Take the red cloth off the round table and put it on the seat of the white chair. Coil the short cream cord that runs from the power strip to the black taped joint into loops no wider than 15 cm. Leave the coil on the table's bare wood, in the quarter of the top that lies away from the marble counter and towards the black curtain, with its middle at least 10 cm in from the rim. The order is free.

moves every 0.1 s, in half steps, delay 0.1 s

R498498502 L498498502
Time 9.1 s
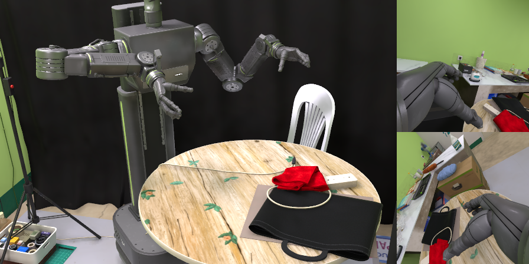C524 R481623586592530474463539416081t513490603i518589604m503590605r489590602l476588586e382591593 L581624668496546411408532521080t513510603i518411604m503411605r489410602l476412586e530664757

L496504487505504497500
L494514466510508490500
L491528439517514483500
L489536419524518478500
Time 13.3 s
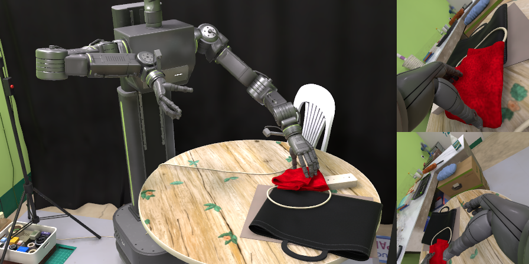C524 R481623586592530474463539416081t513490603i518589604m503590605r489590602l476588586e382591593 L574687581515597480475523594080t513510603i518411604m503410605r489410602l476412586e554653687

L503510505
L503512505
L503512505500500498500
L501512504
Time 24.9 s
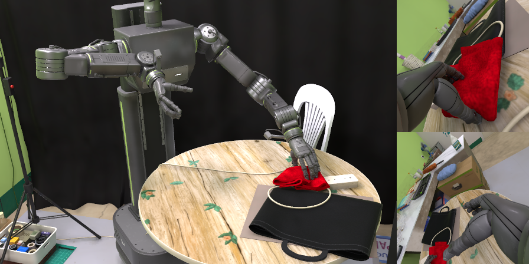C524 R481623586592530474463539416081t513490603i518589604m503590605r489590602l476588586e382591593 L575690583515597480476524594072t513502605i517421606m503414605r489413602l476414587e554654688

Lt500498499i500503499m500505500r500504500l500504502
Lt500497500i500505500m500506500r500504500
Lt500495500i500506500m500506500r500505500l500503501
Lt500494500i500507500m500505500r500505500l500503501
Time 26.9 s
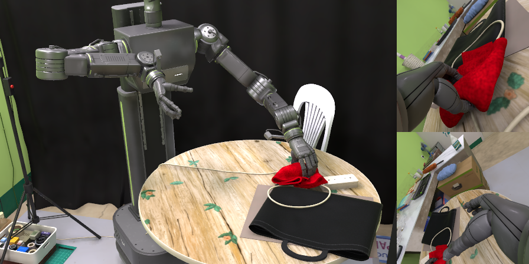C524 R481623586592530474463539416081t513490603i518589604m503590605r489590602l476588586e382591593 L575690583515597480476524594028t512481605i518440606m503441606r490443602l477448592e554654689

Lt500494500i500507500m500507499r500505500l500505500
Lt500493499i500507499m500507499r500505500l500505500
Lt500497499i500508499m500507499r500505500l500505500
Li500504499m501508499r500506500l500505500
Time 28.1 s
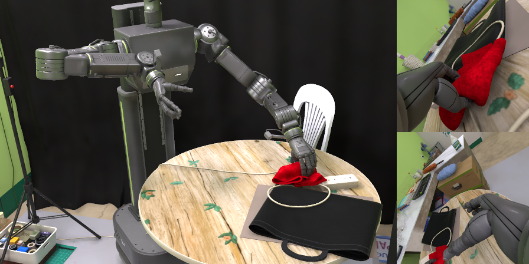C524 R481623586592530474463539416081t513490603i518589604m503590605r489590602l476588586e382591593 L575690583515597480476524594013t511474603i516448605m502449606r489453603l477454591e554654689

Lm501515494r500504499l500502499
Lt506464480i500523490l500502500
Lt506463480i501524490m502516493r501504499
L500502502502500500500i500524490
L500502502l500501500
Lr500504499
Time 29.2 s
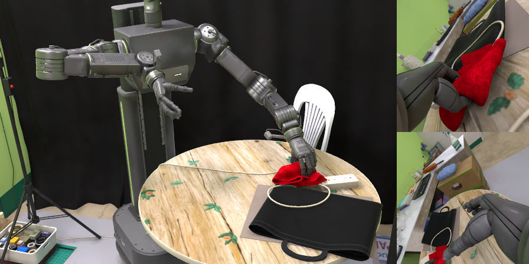C524 R481623586592530474463539416081t513490603i518589604m503590605r489590602l476588586e382591593 L575690583515597480476523594013t512474604i518448606m501450606r489455603l477456592e554654688

hold
hold
Li497524489m503516493
hold
Ll500501499
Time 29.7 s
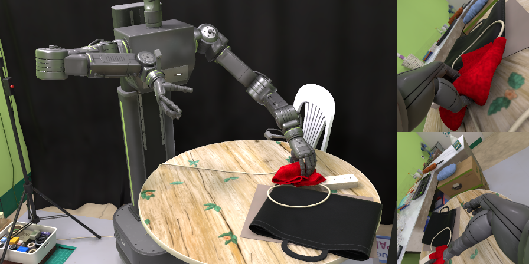C524 R481623586592530474463539416081t513490603i518589604m503590605r489590602l476588586e382591593 L575690583515597480476523594012t514474604i519448606m505450607r489455603l477456592e554654688

Lm499516492
Ll500501500
L500502502
L500490502
L500474502
L500450502
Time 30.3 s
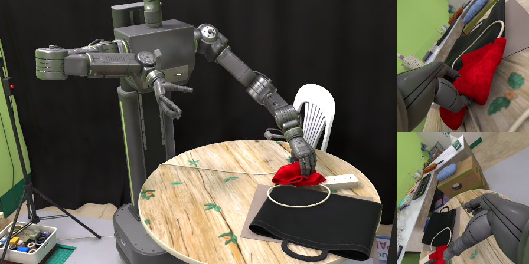C524 R481623586592530474463539416081t513490603i518589604m503590605r489590602l476588586e382591593 L575689583515597480476523594012t514474604i518448606m506450607r489455603l477457592e554653688

L500426502
L500408502
L500398502
L499394506498500500500
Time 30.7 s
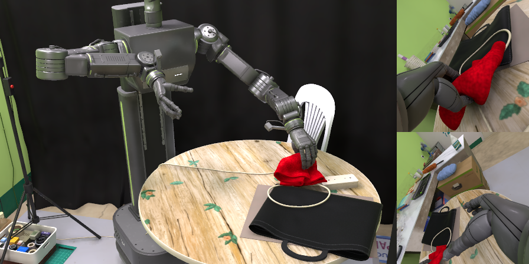C524 R481623586592530474463539416081t513490603i518589604m503590605r489590602l476588586e382591593 L575678583515597480476523594012t514474604i518448606m506450607r489455603l477457592e557650688

L500392510496500497500
L500388520494498497500
L502384531493498495500
L504378545489496492500
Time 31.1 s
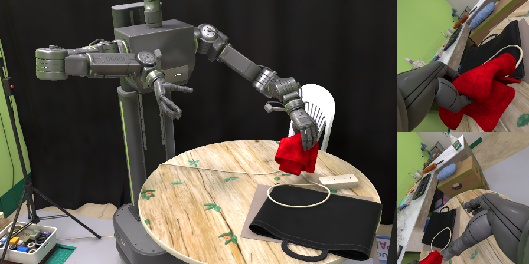C524 R481623586592530474463539416081t513490603i518589604m503590605r489590602l476588586e382591593 L576660585517596478476525594012t514474604i518448606m506450607r489455603l477457592e561645689

L505376560486494489500
L509390583486492487500e537472564
L513412606486488487500i498525489
L516448625490486490500
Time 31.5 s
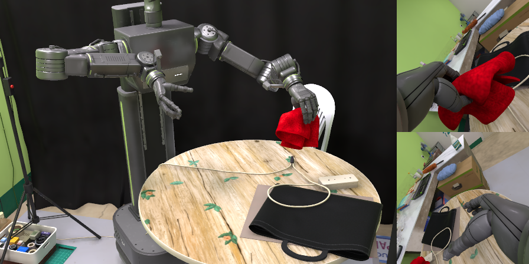C524 R481623586592530474463539416081t513490603i518589604m503590605r489590602l476588586e382591593 L577641595523593472474534591012t513473603i518448606m506449607r489455604l477457592e567640698

L517482637495484493500r501504499
L519506642499484496500
L520518644500484498500
L520524644500484498500
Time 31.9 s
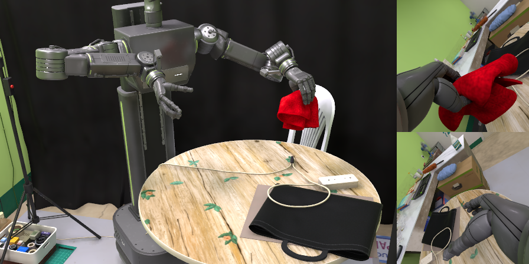C524 R481623586592530474463539416081t513490603i518589604m503590605r489590602l476588586e382591593 L581638617530591471468539587012t513473603i518448606m506449607r489455604l477457592e570637721

L522526644500482498500r501509495e502372679
L515526627501484496500e499278650
L502528600e490214590
L493530580504494499500r502507497e478252543
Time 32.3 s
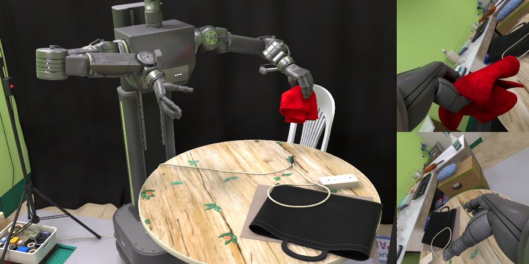C524 R482623587592530474463539416081t513490603i518589604m503590605r489590602l476588586e382591593 L585642640535590473460540582012t512473603i518448606m506449607r489457603l477457592e570608747

L491542580506494503500e467332522
L495558593505490505500
L495578603505488505500t506462479
L489594606505486505500m498517491
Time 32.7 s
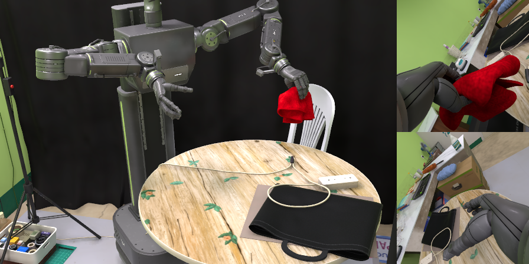C524 R481623586592530474463539416081t513490603i518589604m503590605r489590602l476588586e382591593 L584651655535591477456538582012t512474603i518448606m506449607r489457603l477457592e565585751

L486602601505486505500
L482606596505486505500
L481608594507486505500
L481608594507488505500
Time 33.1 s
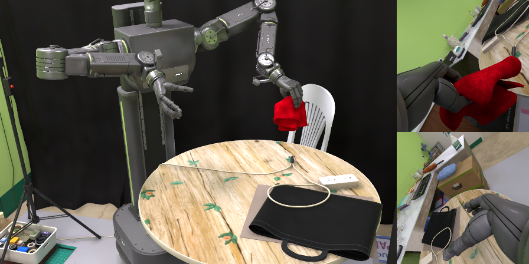C524 R482623587592530474463539416081t513490603i518589604m503590605r489590602l476588586e382591593 L582666669534592481450535579012t511474603i518449606m506449607r489457603l477457592e563587755

L481604590507488505500
L483594582505488505500
L485580570505490505500
L488564557504492503500l500501500
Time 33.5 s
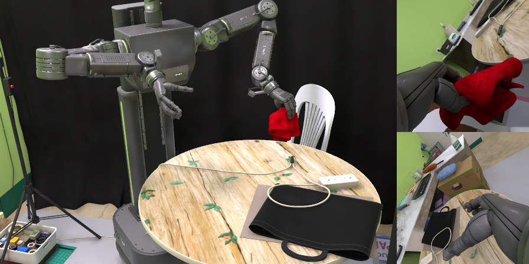C524 R481623586592530474463539416081t513490603i518589604m503590605r489590602l476588586e382591593 L579685685532594486444531577012t511474604i518449606m506449607r489457603l477457592e565592755

L492546543504494503500
Lm498517492
hold
Li498525489
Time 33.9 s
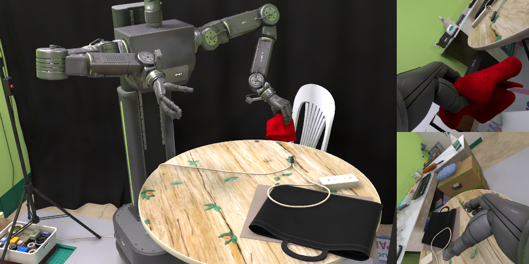C524 R482623586592530474463539416081t513490603i518589604m503590605r489590602l476588586e382591593 L578691690532594488442530576012t510474604i518449606m502450607r489457603l477457592e565595755

Lt508460478i498525488m504517492
L498498502i498526488l500501500
hold
hold
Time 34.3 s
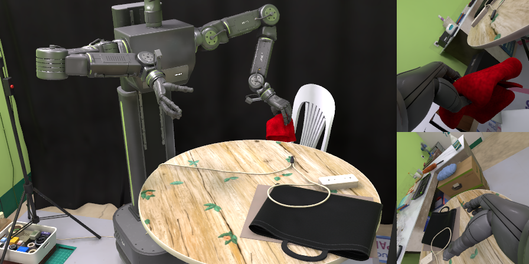C524 R481623586592530474463539416081t513490603i518589604m503590605r489590602l476588586e382591593 L578691690532594488442529576012t511475604i519449606m503451607r489458603l476458592e565595755

hold
hold
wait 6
L492518513502496502500
L484540523
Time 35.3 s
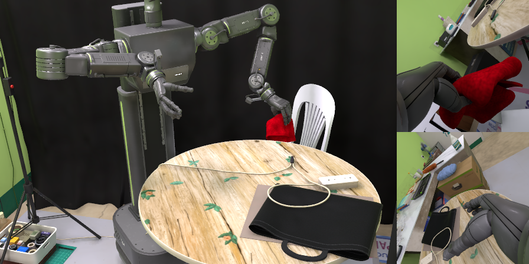C524 R481623586592530474463539416081t513490603i518589604m503590605r489590602l476588586e382591593 L578691690532594488442529576012t511475604i519449606m503451607r489458603l476458592e565595755

L475566538501494504500
L469582547501492504500
L463596556503492505500
L461604560503490505500
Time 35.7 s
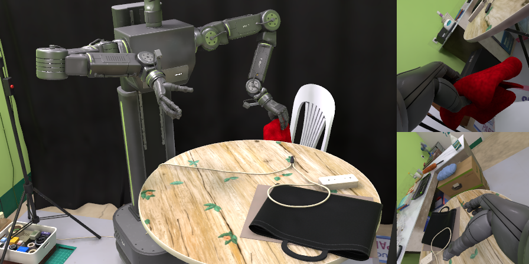C524 R481623586592530474463539416081t513490603i518589604m503590605r489590602l476588586e382591593 L574701696530595489439528574012t511475604i519450606m503451607r489458603l476458592e567605753

L461608560503492505500
L463606556501492504500
L469596547501494504500
L475588538
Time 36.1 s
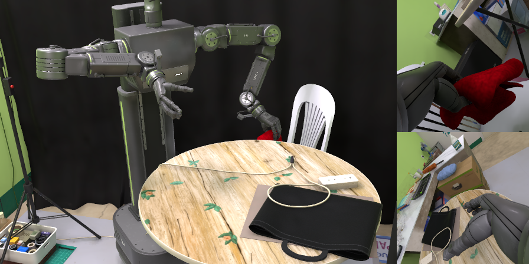C524 R481623586592530474463539416081t513490603i518589604m503590605r489590602l476588586e382591593 L568719706528596491435525572012t511475604i519450606m503451607r489458603l476458592e566619752

L480580529502496502500
L484576523
L486574520
L489574516
